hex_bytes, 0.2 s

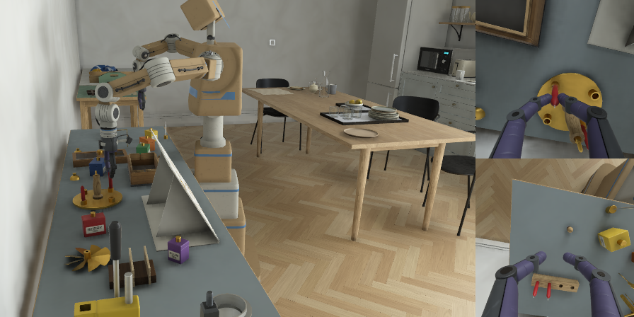R -539 498 2442, 0 100 0, 44 0 -90, 26, tips 0 -22 146, 0 21 146. L -463 568 1518, -1 100 0, 53 1 -84, 6, tips 0 12 145, 0 -11 146. Base. Camera 653, 1 31 95, 100 -3 0

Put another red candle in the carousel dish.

800800800800800800C988008008008008008008047FF834800800800FFF800800800800800800800800800
